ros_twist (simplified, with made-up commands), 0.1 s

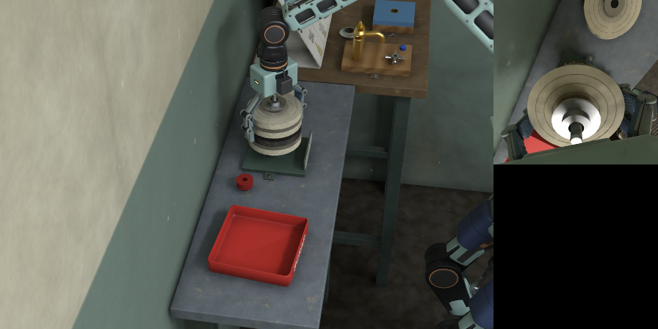R 599 -111 941, 0 0 -100, -78 -62 0, 132. Base. Camera 530 1445 2164, 7 -76 -65, -100 -6 -3

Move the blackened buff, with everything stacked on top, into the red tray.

twist: {linear: {x: 0.000, y: 0.000, z: 0.000}, angular: {x: 0.00, y: 0.00, z: 0.00}}
gripper: {position: 0.114}
cmd_vel: {linear: {x: 0.000, y: 0.000}, angular: {z: 0.00}}
